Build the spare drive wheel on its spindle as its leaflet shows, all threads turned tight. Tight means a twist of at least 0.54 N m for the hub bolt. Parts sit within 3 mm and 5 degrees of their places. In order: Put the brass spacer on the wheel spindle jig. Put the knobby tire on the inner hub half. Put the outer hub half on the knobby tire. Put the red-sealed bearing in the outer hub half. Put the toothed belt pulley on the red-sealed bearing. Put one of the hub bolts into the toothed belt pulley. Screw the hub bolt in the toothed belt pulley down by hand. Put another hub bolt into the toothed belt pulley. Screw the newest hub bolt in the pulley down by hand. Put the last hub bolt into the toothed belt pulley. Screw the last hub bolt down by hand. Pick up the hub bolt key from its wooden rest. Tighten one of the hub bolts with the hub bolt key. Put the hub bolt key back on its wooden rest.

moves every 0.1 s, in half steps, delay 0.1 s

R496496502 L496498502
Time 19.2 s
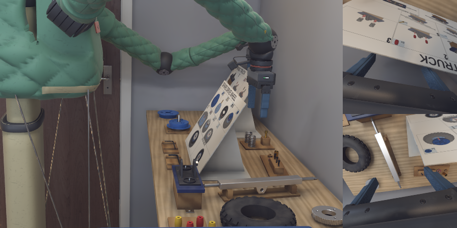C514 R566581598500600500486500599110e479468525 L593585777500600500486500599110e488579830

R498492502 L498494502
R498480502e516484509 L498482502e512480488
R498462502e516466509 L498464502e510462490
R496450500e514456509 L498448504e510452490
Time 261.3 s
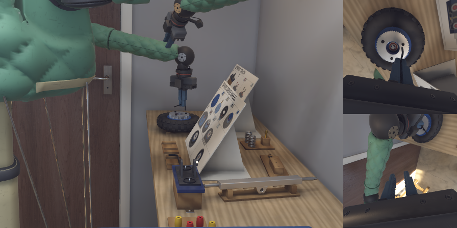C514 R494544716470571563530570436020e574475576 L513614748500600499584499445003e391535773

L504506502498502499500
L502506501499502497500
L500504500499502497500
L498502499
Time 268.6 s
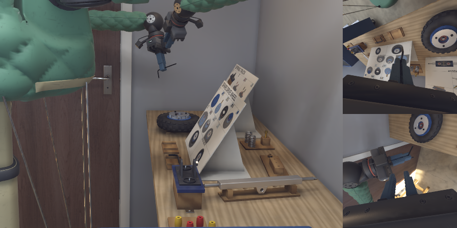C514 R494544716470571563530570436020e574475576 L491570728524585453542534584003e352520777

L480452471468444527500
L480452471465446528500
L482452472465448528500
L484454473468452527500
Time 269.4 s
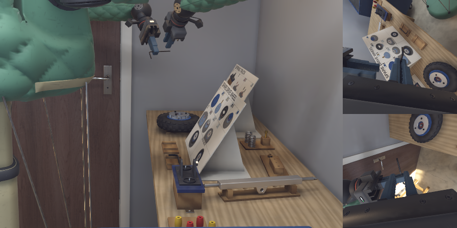C514 R494544716470571563530570436020e574475575 L484553718532572438469569565003e342515776

L502498496
hold
hold
R493508506
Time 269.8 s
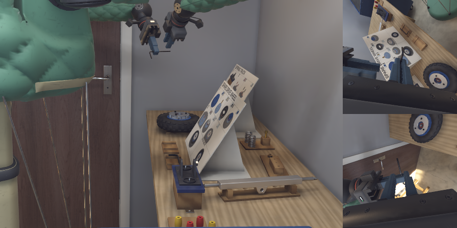C514 R494544717470571563530570436020e574475575 L484553719532572438469569565003e342515776

R488520517
R486526522
R486524522 L499498497500498500500
R487524520
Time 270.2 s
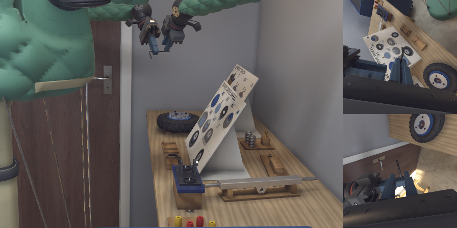C514 R492548721470571563531570436020e573479582 L484553719532572438469569565003e342515776

R488522517
R492512507
R496500498
hold
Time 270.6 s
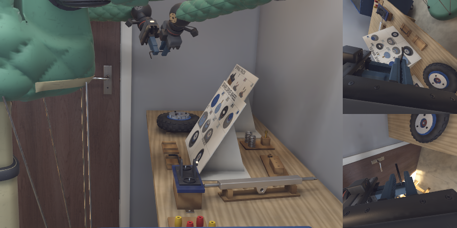C514 R490553724470571563530570436020e572482585 L484553719533572439469570565003e342515776

R497496497500500500480
hold
R499498497
hold
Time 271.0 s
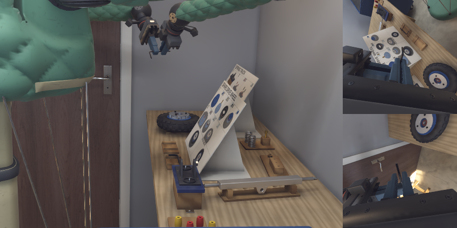C514 R490552724470571563531570436004e572482585 L484553718532572438469569565003e342515776

hold
hold
hold
L499496497502500501517
L499496497
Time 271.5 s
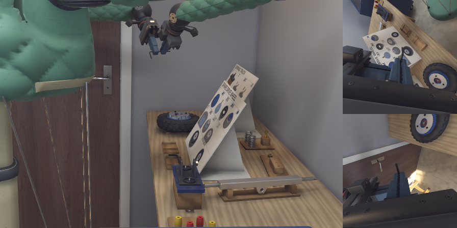C514 R490552724469571563531570436003e572482585 L484553718532572439469569565003e342515776

L499496497501500498500
hold
L499496497
L496486505
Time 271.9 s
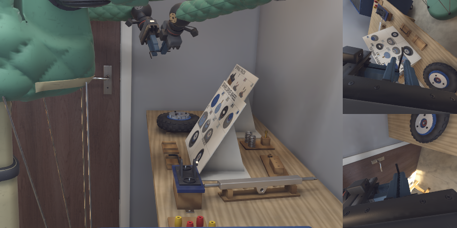C514 R490553724470571563530570436003e572482585 L484553719532572439469569565020e342515776

L490476513
L487470520
L485466524e493484501
L486466522e495482502
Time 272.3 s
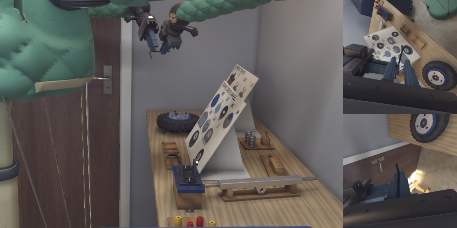C514 R490553724470571563530570436003e572482585 L481548723532572439469569565020e338511775

L489472515e497494501
L494484508e506502501
hold
hold
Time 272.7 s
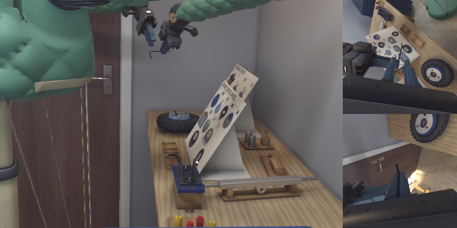C514 R490552724470571563530570436003e572482585 L480544726532572439469569565020e337509775

hold
R503518484490510507500e499506506
R507542470481522513500 Le510508502
R512564457472534518500
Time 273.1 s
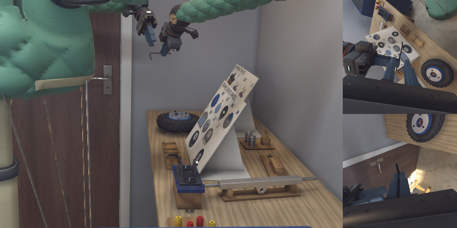C514 R491557722471574561521567429003e572483584 L480544726533572439469569565020e337508775

R517582448466544522500e503542499
R518584445464548521500e502538496
R518592440462550520500
R518592440461554518500
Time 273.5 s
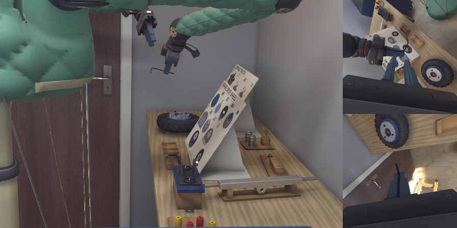C514 R495577710477585548482545412003e573494581 L480545726532572439469569565020e337509775

R519588443465554515500
R518592440466556513500e496552500
R520590441466558511500e494546504
R520592441467560509500e491552505
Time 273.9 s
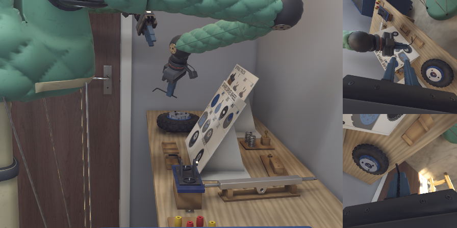C514 R500597698485593532442518420003e573504580 L480544726532572439469569565020e337509775

R519592443469560506500e491556505
R517592448471560502500e488556512 L500496496
R515594456471562500500e484558521
R509596469472562499500
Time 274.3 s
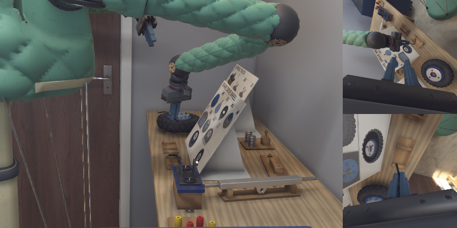C514 R504619687493599515411501454003e570516580 L480544726532572439469569565020e337509775

R504592482476558496500
R502574490481546494500
R501552494487532494500
R501526494495518498500
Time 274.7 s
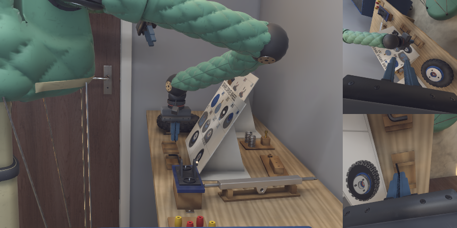C514 R505636685499600501401500488003e566528586 L480544726532572439469569565020e337509775

hold
hold
hold
hold
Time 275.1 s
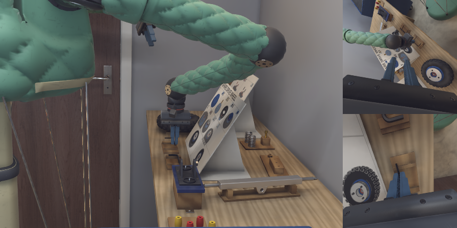C514 R505637685500600500400500491003e565529586 L480544726532572439469569565020e337509775

hold
R499498502
R501498503
hold
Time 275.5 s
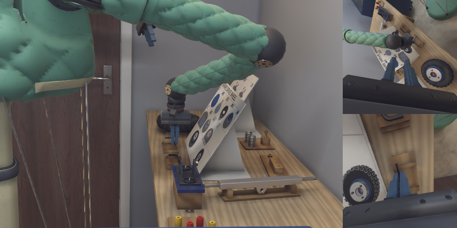C514 R505637685500600500400500491003e565529587 L480544726532572439469569565020e337509775

hold
R500496496
hold
R499502497
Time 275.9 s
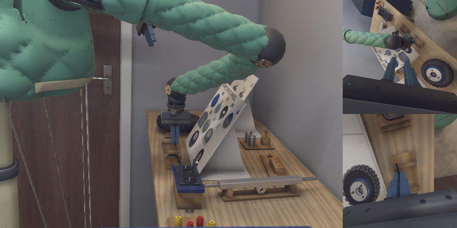C514 R505637685500600500400500491003e565529586 L480544726532572439469569565020e337509775

R499512497e492508514
R499518497
R499514497
R500508496
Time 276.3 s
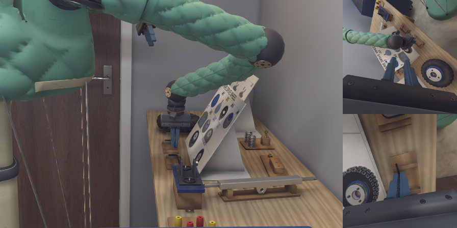C514 R505641685499600500400499491003e564531587 L480544726532572439469569565020e337509775

hold
hold
R499500497500500500519
hold
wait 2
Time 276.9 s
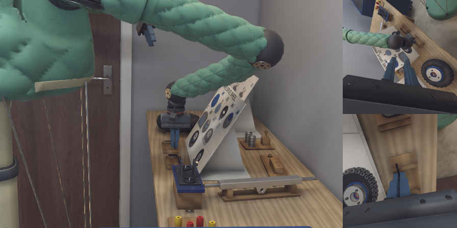C514 R505641685499600500400499491018e564531587 L480544726532572439469569565020e337509775

R499494497
R500478496
R500460496501500498528
R499442497
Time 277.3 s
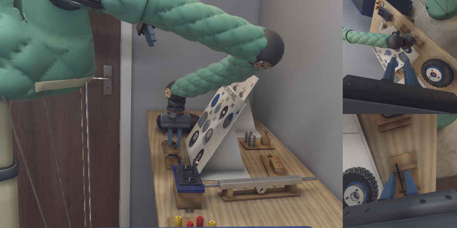C514 R505638685500600500400500491033e565529587 L480544726532572439469569565020e337509775

R499430497e511462505
R499418497e512456503
R500414500e513452501
R499428497
